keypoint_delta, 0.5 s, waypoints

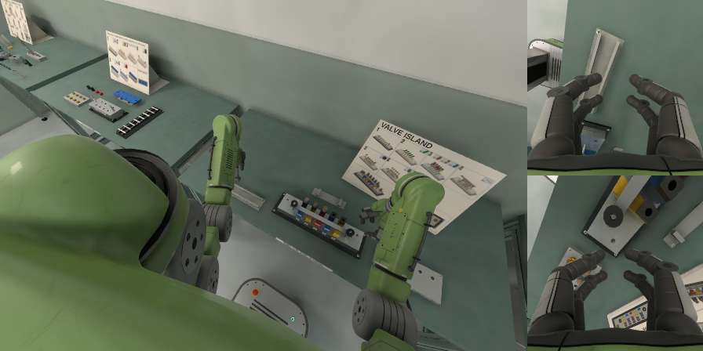R 378 665 242, -1 100 0, -15 -1 99, 26, tips 18 -21 146, 18 21 147, -18 21 146, -18 -21 146. L -119 682 491, 0 100 0, 18 0 98, 38, tips 18 27 147, 18 -27 147, -18 -27 147, -18 27 147. Base. Camera 783, 0 82 57, 100 0 0

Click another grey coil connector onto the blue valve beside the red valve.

R622549421502500493500501502t500500500i500500500m500500500r500500500 L500500500i500500500m500500500r500500500 B500500500
